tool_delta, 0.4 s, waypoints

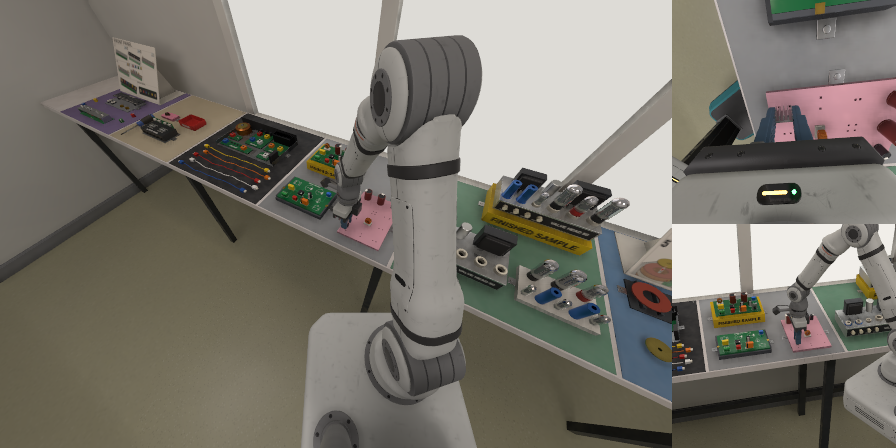R 37 635 486, 0 100 0, 51 0 86, 22. Base. Head 0 53. Camera 683, 0 80 60, 100 0 0

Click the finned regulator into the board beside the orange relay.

R546507475500500556478 B500500500
